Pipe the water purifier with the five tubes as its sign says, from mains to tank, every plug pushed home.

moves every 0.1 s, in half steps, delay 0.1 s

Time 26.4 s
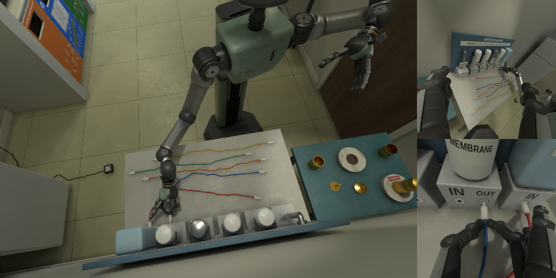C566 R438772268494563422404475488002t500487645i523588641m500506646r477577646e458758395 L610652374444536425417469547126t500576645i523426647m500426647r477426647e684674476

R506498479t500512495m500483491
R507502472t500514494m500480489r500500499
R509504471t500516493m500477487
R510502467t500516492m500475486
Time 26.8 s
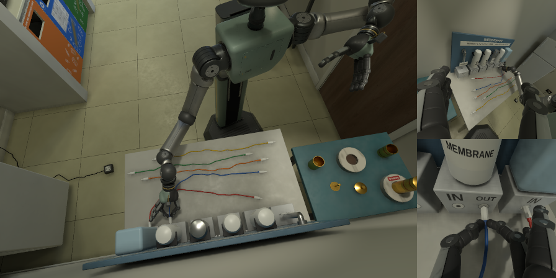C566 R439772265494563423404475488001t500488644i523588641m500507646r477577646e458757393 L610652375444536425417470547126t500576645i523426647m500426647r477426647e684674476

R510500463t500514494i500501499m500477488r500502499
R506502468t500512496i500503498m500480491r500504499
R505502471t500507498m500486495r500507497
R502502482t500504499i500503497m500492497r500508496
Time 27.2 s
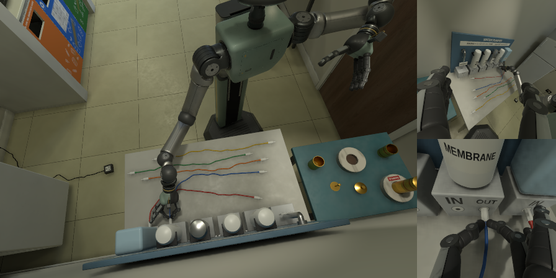C566 R439772263493564423404475488001t500489644i523589640m500507645r477579644e458756391 L610652376444536425417470547126t500576645i523426647m500426647r477426647e684674476

R500502494i500505496r500509495e494500506
R498502505r500509495
R496500514i500502499r500507496
R498500513m500491497r500504497
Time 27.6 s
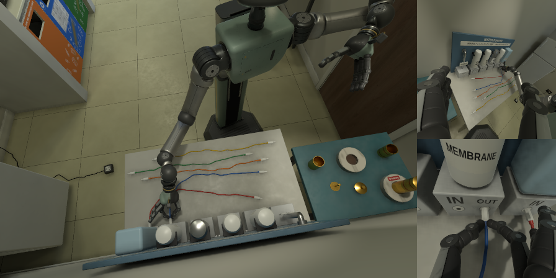C566 R439772264494563422404475488002t500488644i523594636m500508646r477589639e457756392 L610652374445536425417469547126t500576645i523426647m500426647r477426647e684674476

Ri500500499r500502498
Ri500503497r500502498
Ri500503498
Ri500501500
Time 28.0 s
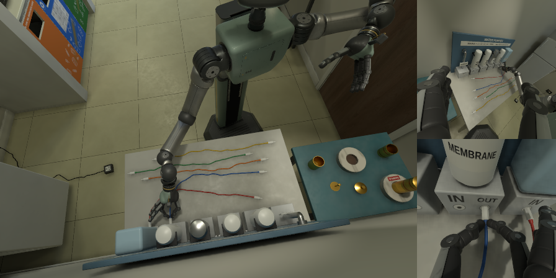C566 R439772264494562422404475488001t500488644i523594636m500507646r477593636e458757393 L610652374445536425417469547126t500576645i523426647m500426647r477426647e684674476

R499500503t500500499i500500499m500498498r500503498
R498500501t500494500i500503497m500508500r500506496
R499498503t500490501m500514501r500507495
R498492505t500489501i500509492m500514501r500505496
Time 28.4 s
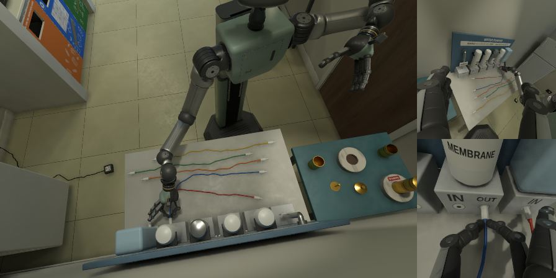C566 R439772265494562422404475488003t500487644i523595635m500507645r477598633e457757394 L610652374444536425417469547126t500576645i523426647m500426647r477426647e684674476

R497482510t500493501
R497474516
R495458527499504498500i500504496
R488448540497510499500i500503497
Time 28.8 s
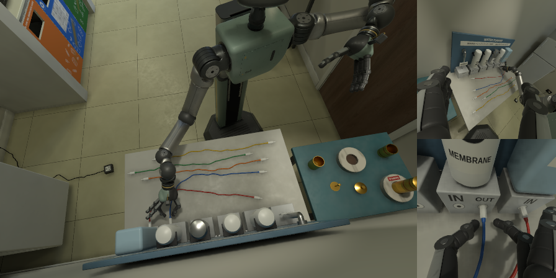C566 R438769267494562422404475488025t500478645i523601631m500521646r477602630e458757394 L610652374444536425417469547126t500576645i523426647m500426647r477426647e684674476

R481458555496528495500e512516536
R470474567496546493500e505520564
R466486573495556491500e480510583
R463494572493560492500
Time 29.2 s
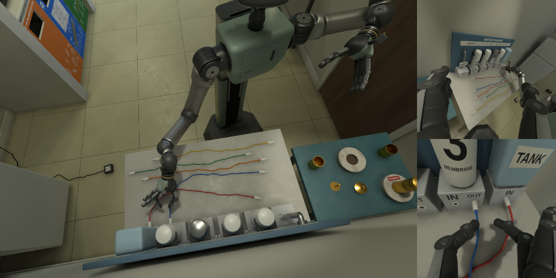C566 R434761278480561423403479508026t500478645i523600631m500521646r477602630e460760401 L610652374444536425417469547126t500576645i523426647m500426647r477426647e684674476

R462502568493560492500
R464508567493558492500
R464510567493558492500
R461512566494560494500
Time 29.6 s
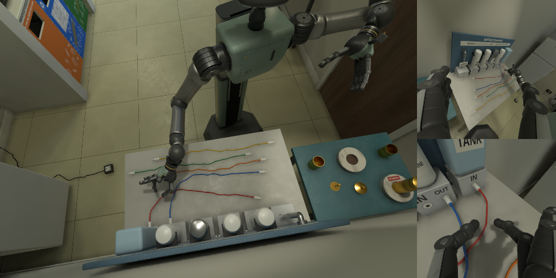C566 R427761293453560435414487550026t500478645i523600631m500521646r477602629e441752417 L610652374444536425417469547126t500576645i523426647m500426647r477426647e684674476

R461512566494560494500
R464514561495558491500e433406451
R468512553496552493500e469444464
R473508545496544495500
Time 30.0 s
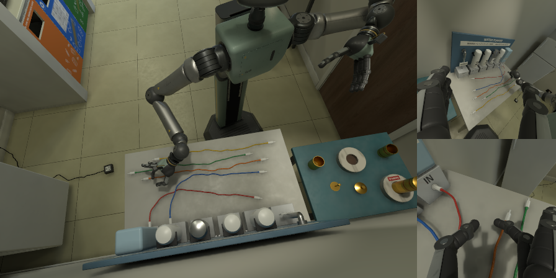C566 R420765307434561456442496581026t500478645i523600631m500521646r477602629e417727411 L609652374444536425417469547126t500576645i523426647m500426647r477426647e684674476

R479504532497532497500
R486502522497522497500
R493500511499512498500
R498498505
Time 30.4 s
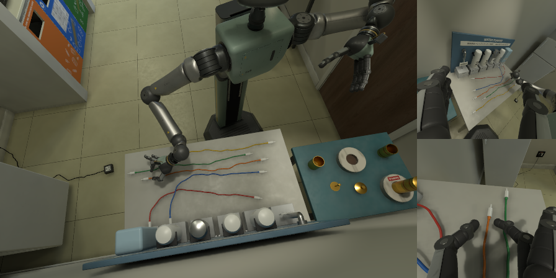C566 R415767315427563472464500593026t500478645i523600631m500521646r477602629e415722407 L610652374444536425417469547126t500576645i523426647m500426647r477426647e684674476

hold
hold
R493510498t500502500i500502498m500499500
R484524495t500502499m500498499
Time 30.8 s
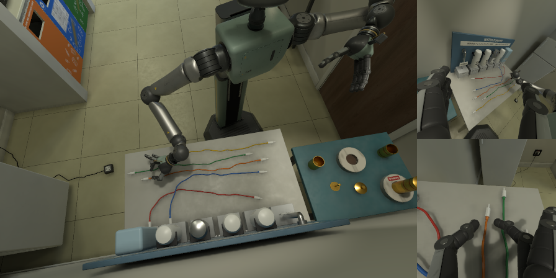C566 R415767316427563473465500594026t500478645i523600631m500521646r477602629e415722407 L610652374444536425417469547126t500576645i523426647m500426647r477426647e684674476

R475538494500498500500t500509497i500501499m500488496r500498501
R470548491t500501500i500503497m500498500r500500499
R475550494t500506498i500502498m500493498r500499500
R484546497t500498501m500504502r500502498
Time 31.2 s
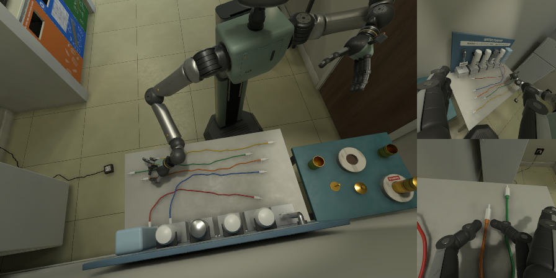C566 R409776314427563473465500594016t500482644i523599632m500515645r477601630e418728410 L610652374444536425417469547126t500576645i523426647m500426647r477426647e684674476

R491538499r500501500
R496528499t500499501i500504496m500503502r500501500
R498520505t500502501m500497501r500499501e509512497
hold
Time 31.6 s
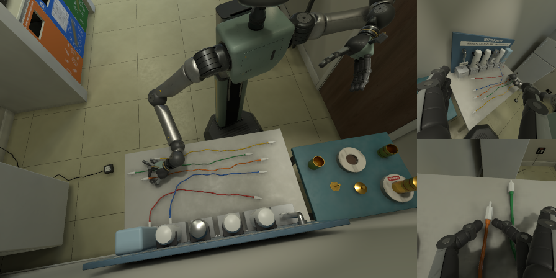C566 R408782312427562472465500594016t500484643i523598633m500517646r477605627e421732410 L610652375444536425417469547126t500576645i523426647m500426647r477426647e684674476

Rt500501502m500495500
Rt500502501m500495500
Rt500502501m500495500
Rt500503501m500495500
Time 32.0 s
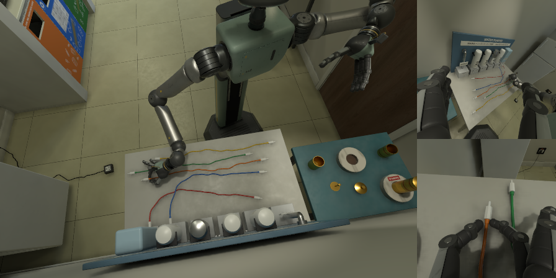C566 R408782312427562472464500593009t500485644i523598633m500512647r477604627e421732409 L610653375444536425417469547126t500576645i523426647m500426647r477426647e684674476

Rt500504501m500495500
Rm500494500
Rt500505500m500499499
Rt500501500m500497499
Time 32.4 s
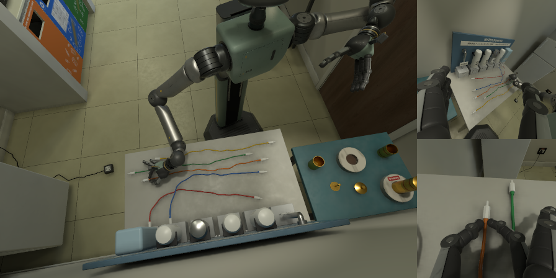C566 R408781312427562471464501593005t500486645i523598633m500508648r477604628e421732409 L610653375444536425417469547126t500576645i523426647m500426647r477426647e684674476

Rt500507497i500503497m500489495r500497502
Ri500502498r500496504
Ri500502499r500495504
Rm500489495r500495505
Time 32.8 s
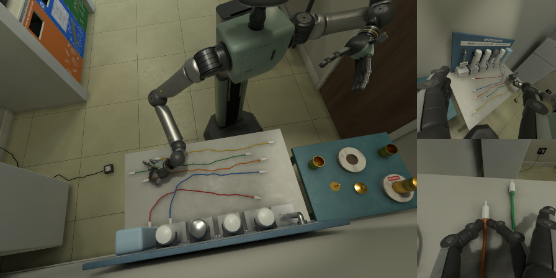C566 R408782312427562471464500593003t500486645i523597634m500507647r477604628e421732409 L610653375444536425417469547126t500576645i523426647m500426647r477426647e684674476

Rt500508497i500501499m500488495r500494506
Rt500509497i500499501m500487494
Rt500510496i500497503m500486493r500492507
Rt500511496m500485493r500492507
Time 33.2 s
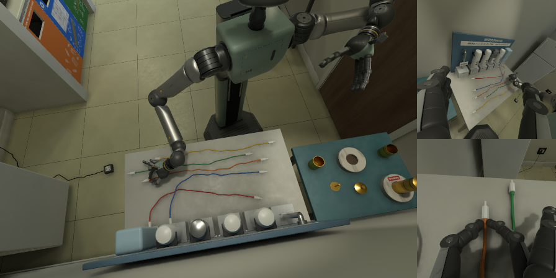C566 R408782312427562472464500593003t500486645i523598633m500506647r477604628e421732409 L610653375444536425417469547126t500576645i523426647m500426647r477426647e684674476

R494518508i500499501r500495505
R494506508t500508497i500501499m500490495r500497503
R496496508t500501499i500505496m500501498r500500501
R498496505t500497500m500508500r500501499
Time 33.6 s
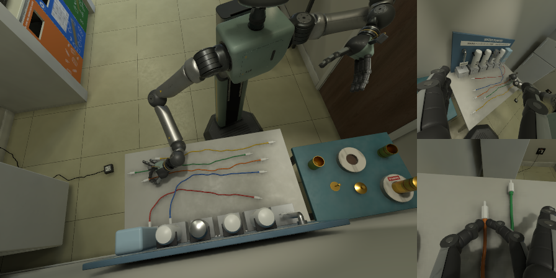C566 R408781313427563473464499593003t500486645i523596635m500507647r477602629e421731409 L610653374444536425417469547126t500576645i523426647m500426647r477426647e684674476

R501500504t500496500m500509500
R502510506t500496500i500504496m500508500
R501520504m500504500
R501520504t500500501m500498500r500499500
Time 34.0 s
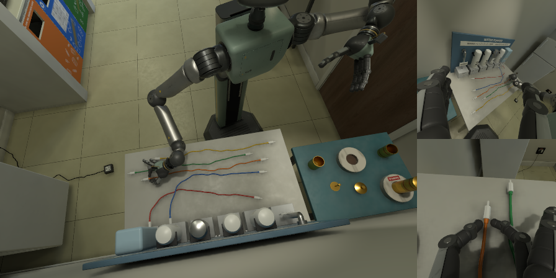C566 R408782313427563472465500593013t500485644i523600631m500516646r477603629e420731409 L610652374444536425417469547126t500576645i523426647m500426647r477426647e684674476

Rt500502501m500496500r500499501
R500520506499500498500m500495500
Rt500502501m500495500
Rt500502501m500495500
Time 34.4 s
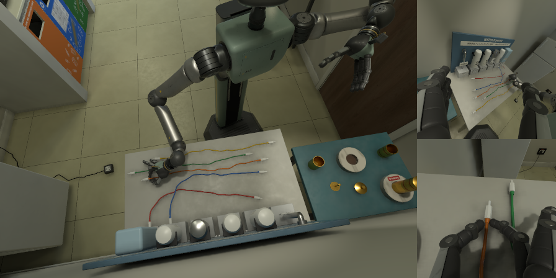C566 R408782312427562471464500593007t500487644i523599633m500512646r477605627e421731408 L610652374444536425417469547126t500576645i523426647m500426647r477426647e684674476

Rt500503501m500495500
Rt500503501m500501500
Rt500504500m500501499
R497520510t500505500
